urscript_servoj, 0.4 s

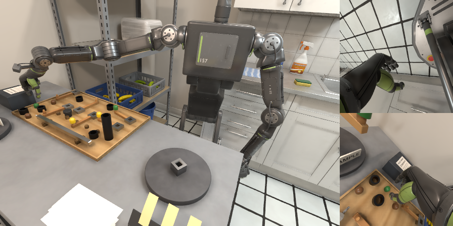R joints 15 71 1 52 32 -72 63, 316 -822 930, -1 -3 -100, -7 -100 3, 20, tips 16 22 125, 15 71 126, 7 44 74, -10 41 66, -21 39 59. L joints 21 21 -118 42 68 -42 67, 44 282 462, -87 5 -50, -47 -40 79, 50, tips 15 -14 125, 21 -79 126, 4 -80 125, -12 -80 122, -28 -82 109. Torso joints 459. Base. Camera 928 -41 1327, -85 -15 -51, -21 97 7
servoj([0.2593, 1.2462, 0.0229, 0.8991, 0.5504, -1.2499, 1.0926]) # right
rq_move(201) # right
set_thumb([0.016, 0.022, 0.125]) # right
set_index([0.015, 0.071, 0.126]) # right
set_middle([0.007, 0.044, 0.074]) # right
set_ring([-0.010, 0.041, 0.066]) # right
set_little([-0.021, 0.039, 0.059]) # right
servoj([0.3733, 0.3606, -2.0664, 0.7352, 1.1931, -0.7370, 1.1694]) # left
rq_move(122) # left
set_thumb([0.015, -0.014, 0.125]) # left
set_index([0.021, -0.079, 0.126]) # left
set_middle([0.004, -0.080, 0.125]) # left
set_ring([-0.012, -0.080, 0.122]) # left
set_little([-0.028, -0.082, 0.109]) # left
set_torso([0.459])
set_base([0.000, 0.000, 0.0000])

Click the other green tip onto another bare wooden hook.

servoj([0.2751, 1.2300, 0.0092, 0.8744, 0.5357, -1.2289, 1.0897]) # right
rq_move(200) # right
set_middle([0.007, 0.044, 0.073]) # right
set_little([-0.022, 0.039, 0.059]) # right
rq_move(123) # left
set_thumb([0.015, -0.014, 0.124]) # left
set_middle([0.004, -0.079, 0.125]) # left
set_ring([-0.012, -0.079, 0.122]) # left
set_base([0.000, 0.000, -0.0001])
